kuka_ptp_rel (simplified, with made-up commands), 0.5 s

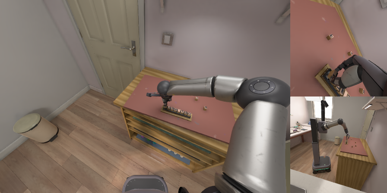R joints 122 29 43 101 83 64 -93, 526 -133 922, -22 -10 -97, 91 -38 -17, 8, tips 12 24 105, 13 52 105, 6 37 53, -8 35 47. Torso joints 762. Base. Head 0 48. Camera 130 -2 1433, 67 0 -74, 0 -100 0

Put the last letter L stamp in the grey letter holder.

PTP_REL {A1 -0.50, A2 -0.35, A3 -0.15, A4 -0.29, A5 -0.03, A6 0.05, A7 0.82}
GRIP(0.0)
